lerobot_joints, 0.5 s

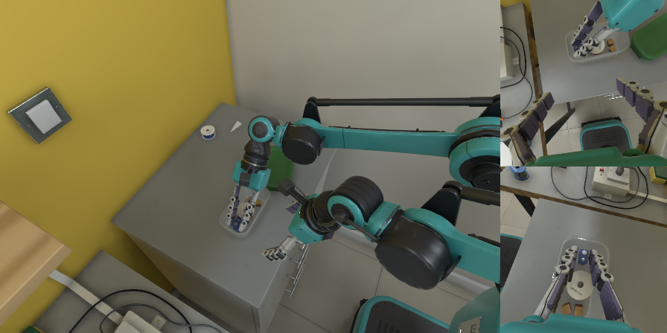R joints -4 56 106 39 87 -87, 740 26 53, 0 63 -78, 100 -1 0, 23. L joints -17 15 117 -9 62 19, 618 32 116, 49 -1 -87, -1 -100 0, 116. Torso joints 21. Camera 510 305 720, 34 -53 -78, -87 -48 -5
{"right_j1.pos": -3.6, "right_j2.pos": 55.9, "right_j3.pos": 106.2, "right_j4.pos": 38.9, "right_j5.pos": 87.3, "right_j6.pos": -86.9, "right_grip.pos": 20, "left_j1.pos": -17.4, "left_j2.pos": 15.0, "left_j3.pos": 116.8, "left_j4.pos": -9.0, "left_j5.pos": 62.1, "left_j6.pos": 19.0, "left_grip.pos": 100, "t1.pos": 21.1}

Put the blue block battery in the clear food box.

{"right_j1.pos": -3.3, "right_j2.pos": 49.5, "right_j3.pos": 99.9, "right_j4.pos": 38.9, "right_j5.pos": 87.6, "right_j6.pos": -87.1, "right_grip.pos": 42, "left_j1.pos": -17.4, "left_j2.pos": 14.9, "left_j3.pos": 116.8, "left_j4.pos": -9.0, "left_j5.pos": 62.0, "left_j6.pos": 19.0, "left_grip.pos": 100, "t1.pos": 21.1}
